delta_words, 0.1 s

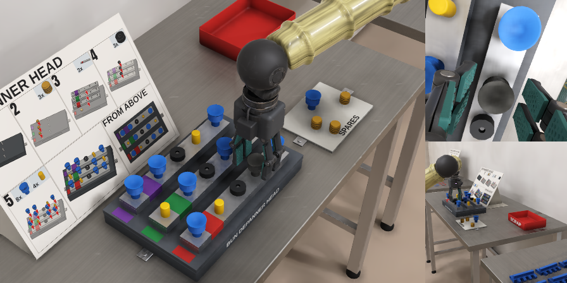R 84 920 887, 0 100 0, 80 0 -60, 54. Base. Camera 1871, 0 70 71, 100 0 0

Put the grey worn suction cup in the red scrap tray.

R down 9 tipaway 0 B500500500
